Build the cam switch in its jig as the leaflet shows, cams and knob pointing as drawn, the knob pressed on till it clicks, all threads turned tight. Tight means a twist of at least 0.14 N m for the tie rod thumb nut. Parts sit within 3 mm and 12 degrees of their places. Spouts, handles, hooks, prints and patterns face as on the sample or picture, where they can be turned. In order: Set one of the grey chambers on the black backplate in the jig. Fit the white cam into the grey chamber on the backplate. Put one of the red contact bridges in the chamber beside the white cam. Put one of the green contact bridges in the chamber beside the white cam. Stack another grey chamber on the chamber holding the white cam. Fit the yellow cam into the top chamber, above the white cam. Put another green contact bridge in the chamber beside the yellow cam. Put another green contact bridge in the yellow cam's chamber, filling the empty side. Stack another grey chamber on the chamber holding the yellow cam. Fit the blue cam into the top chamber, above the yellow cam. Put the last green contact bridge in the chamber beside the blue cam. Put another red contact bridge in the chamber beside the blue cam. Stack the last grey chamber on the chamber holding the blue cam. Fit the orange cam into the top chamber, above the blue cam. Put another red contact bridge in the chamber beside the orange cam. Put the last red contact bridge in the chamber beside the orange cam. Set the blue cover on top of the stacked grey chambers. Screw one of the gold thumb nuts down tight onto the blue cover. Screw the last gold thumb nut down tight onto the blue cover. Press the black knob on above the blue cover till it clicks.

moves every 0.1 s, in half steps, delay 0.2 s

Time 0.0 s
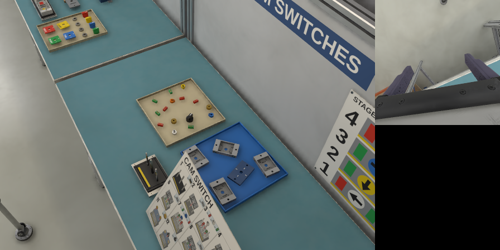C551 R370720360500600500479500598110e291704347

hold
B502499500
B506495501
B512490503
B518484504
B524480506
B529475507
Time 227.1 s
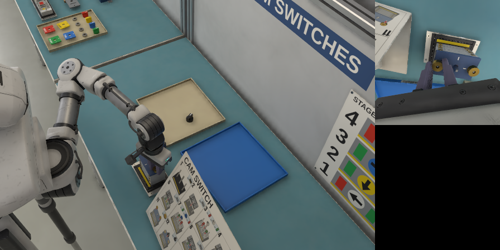C551 R470767420500600501427499568021e403713479

R503502499499612497500e509542506
R503502499499614497500e500506500
R503502499500614500500e502500501
R501502498500614500500e501510503
R501502498500614500500e502504501
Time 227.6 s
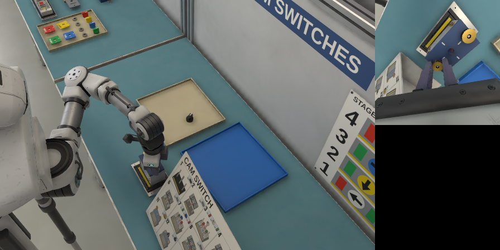C551 R470767420500600501520499598021e405722480

R501502498500614500500e502504501
R501502498500612500500e496490500
R501502498500614500500e500496500
R501502498500614500500e504510501
R501502498500614500500e500498500
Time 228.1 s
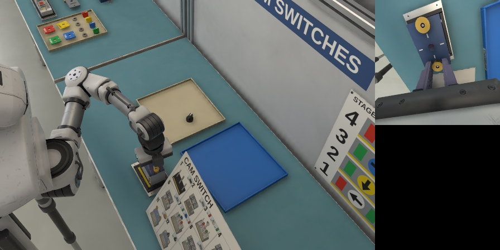C551 R471767420500600501594500534021e405722480

R500502500500612500500e500502500
R498502499500612500500e496492499
R498502499500606500500e498498499
R498502499500570500500
hold
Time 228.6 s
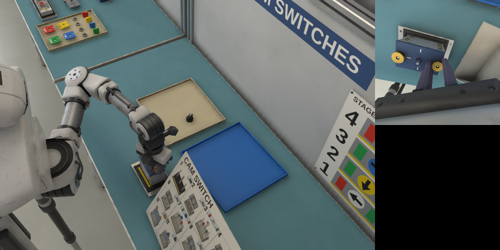C551 R471767420500600501578500438021e405722480

hold
hold
R500502500500528500500
R500502500500550500500e500500500
R500502500500538500500
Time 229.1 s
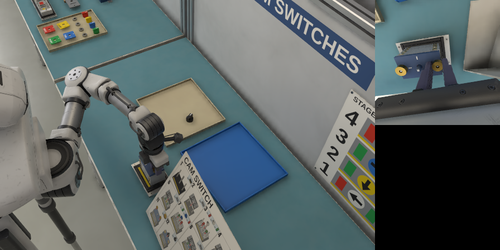C551 R471767420500600501556501417021e406723480

R500502500500514500500
hold
hold
R500502500500528500500e500502500
R500502500500550500500e498496499
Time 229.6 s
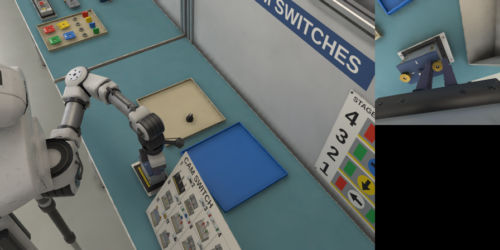C551 R471767420500600501534501406021e406723481

R500502500500540500500
hold
hold
hold
R500502500500500500510
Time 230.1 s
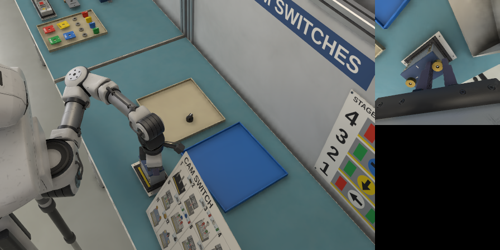C551 R471767420500600501511501401021e406723480

R500502500500500500507
hold
hold
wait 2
R499502502500476500500e494486498
R500502500500432500500
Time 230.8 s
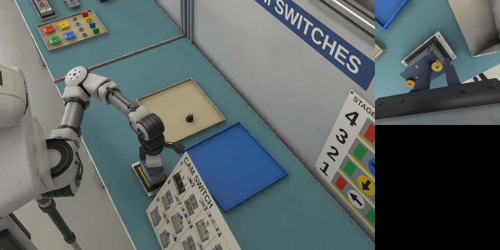C551 R471767420500600501510501401027e406723480

R500502500500398500500e487460495
R498502499499386502500
R498502499500384500500e487454490
R499502497500384500500e485450490
R499502497500386500500
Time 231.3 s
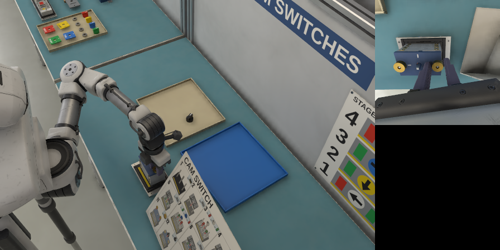C551 R471767420500600501566501425028e404716479

R500502500500386500500e486450486
R499502502500410500500
R499502502500454500483
hold
hold
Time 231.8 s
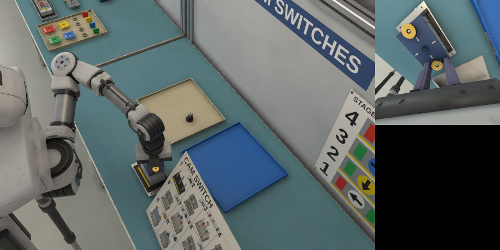C551 R470767420500600501599500513028e401703476

hold
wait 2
R502502501500514500500
R502502501500540500500e504518506
R502502501500548500500
R502502501500530500500
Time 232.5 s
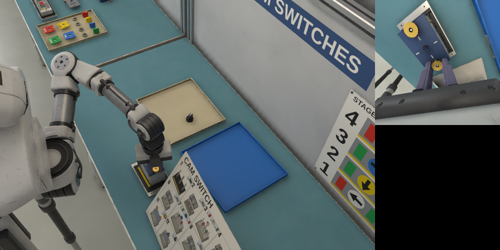C551 R470767420500600501599500516021e400703476

hold
hold
R502502501500502500510
R502502501500502500508
hold
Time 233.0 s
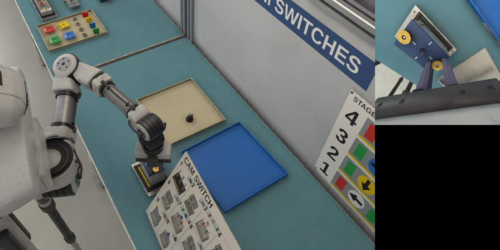C551 R470767420500600501600500496021e401706477

hold
R500498500
R501482498
R503462503e493482495
R512452529500506500500
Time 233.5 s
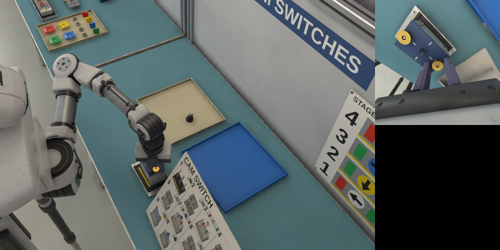C551 R470767420500600501600500495029e401706477

R522456558500512500490
R532478582499518502500
R537500596500522500500e488530508
R539516602500522500500e493530508
R539522602500522500500e499532508
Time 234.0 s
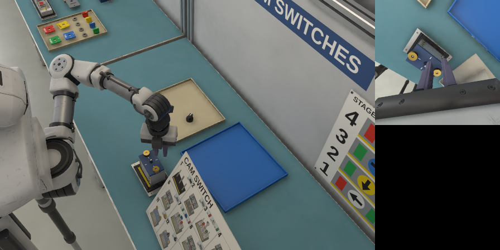C551 R475757430500600501599501487019e398706477

R540528600500524500500e505534509
R538532599503524499500e512532507
R538534599503522499500e512528507
R538534599501522498500e519526505
R540534600501524498500e524528505
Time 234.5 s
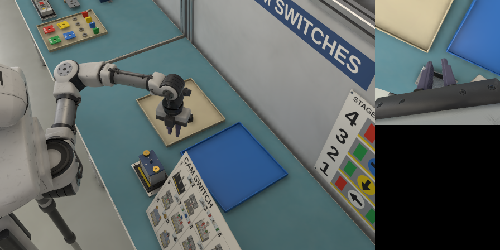C551 R485764459499600500594501465019e398715479

R541534598503524499500e533528504
R538536595503522499500e535524503
R536538589503520499500e536518501
R530538572503516499500
R521532549503512499500
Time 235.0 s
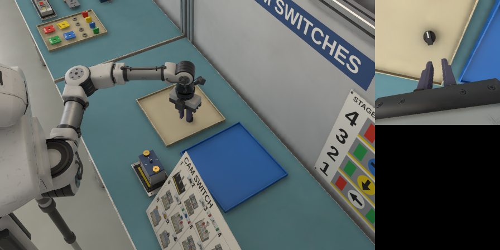C551 R495773485499600500585501447019e405722480

R512518524
hold
R499500502500500500500
R500500500
hold
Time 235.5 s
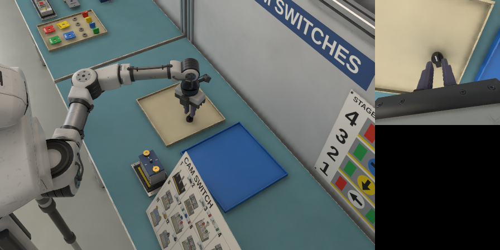C551 R499778494499600501581501441019e410725480

hold
hold
R500506500500492500500
R499514497500488500500
R499520497500490500500
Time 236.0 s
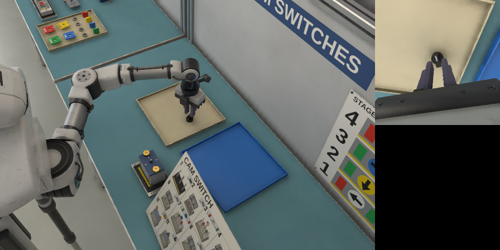C551 R499778494499600501581501441019e410725480

R500520500
R500520500
R500518500
R500510500
R500504500
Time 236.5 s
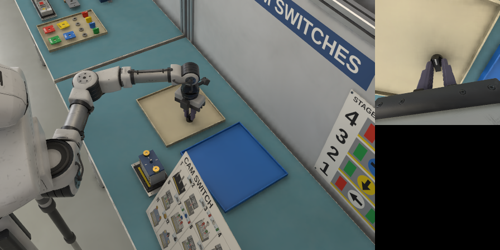C551 R499783493499600501584501446019e410728481

hold
R500500500500500500481
hold
R500500500
hold
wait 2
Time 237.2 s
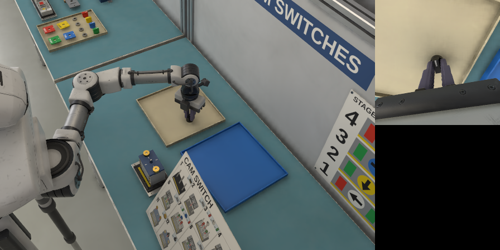C551 R498784493499600501584501446011e410729481

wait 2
R500482500
R499462497e496476499
R492442482500504500500e490466498
R481434462500508500500e479466498
R469442438500512500500e468472498
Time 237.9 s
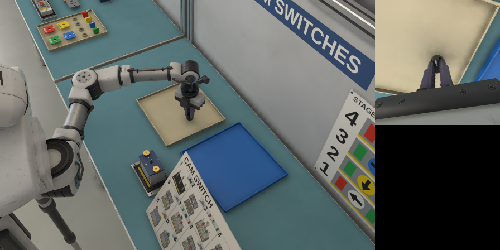C551 R498779493499600501584501446011e410727481

R458456421500516500500e456476498
R455466413500520500500e460482497
R454470411497520501500e463482496
R454472409497518501500
R454470409499518502500
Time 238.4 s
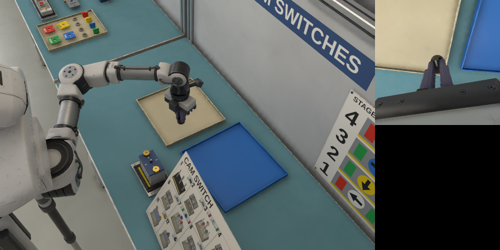C551 R490767477500600502577501437011e401719480

R452470408499520502500
R454472409497520501500e481482495
R452478410497520501500
R452484408499520502500
R454494411499518502500
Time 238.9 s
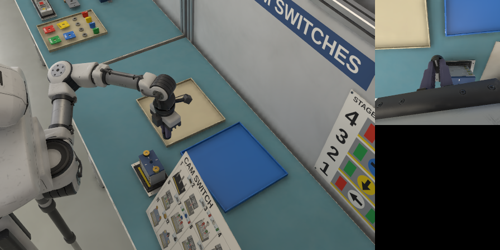C551 R477759450500600501564501423011e393715479

R458504417497518501500e499492497
R466508433497514501500e500496500
R478506453500510500500e504498501
R489504474
hold
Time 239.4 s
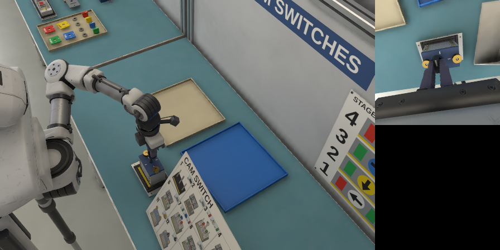C551 R466758430499600501552502414011e392713478

hold
hold
R500506500498502499500
R500510500
R500512500
R500512500
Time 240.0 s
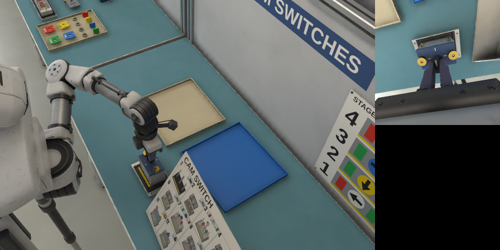C551 R466759428499600501550501413011e393714478

R500512500
R500510500
hold
R500502500
hold
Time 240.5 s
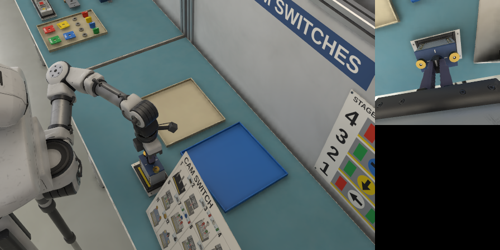C551 R466762428499600501550501413011e392716479

hold
R500506500
R500512500
R500516500
R500522500
R500528500
R501530498e500504500
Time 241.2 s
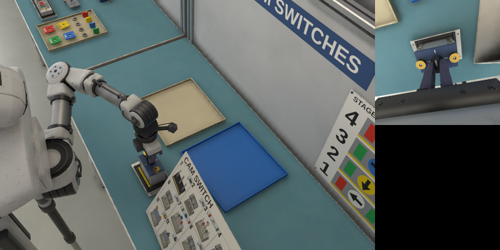C551 R466762428500600501550501413011e392716479

R501532498e500506500
R500530500
R500522500
R500514500
R501504498
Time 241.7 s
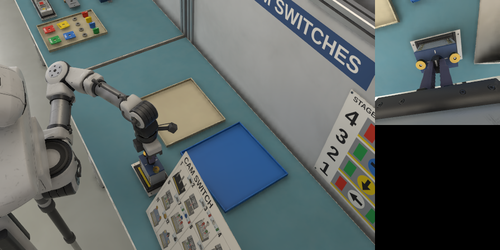C551 R466763428500600501550501413011e392716479

R501496498
hold
hold
R500498500
R500500500500500500511
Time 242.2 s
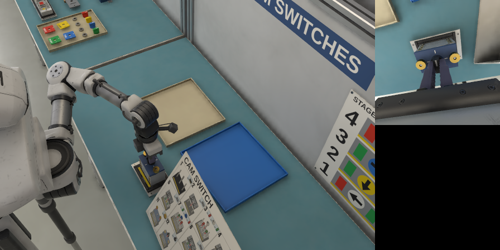C551 R466763428499600501550501413011e392716479

hold
hold
hold
R500496500
R500472500
R500442500e503468493
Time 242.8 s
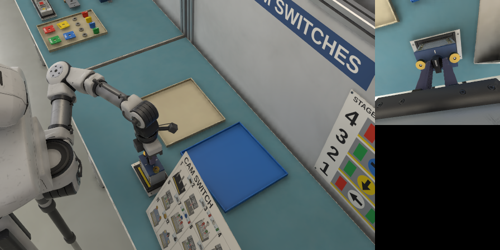C551 R466762428499600501550501413022e393716479

R499418502e502456490
R498408499e505452487
R498416499e507460488
R500434500e506468490
R500462500
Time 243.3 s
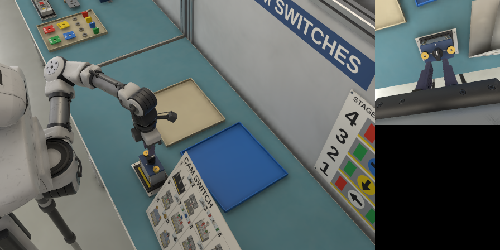C551 R466747428500600501550501413022e393708477

hold
hold
hold
hold
hold
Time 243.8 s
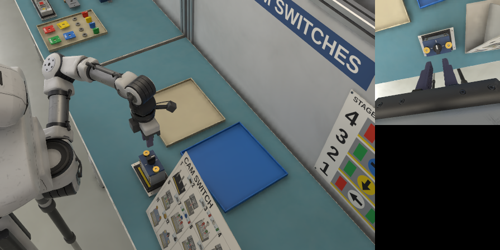C551 R466737428499600501550501413022e393704476

hold
hold
hold
hold
hold
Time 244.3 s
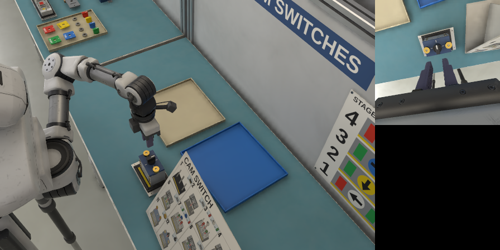C551 R466738428499600501550501413022e393704476

done
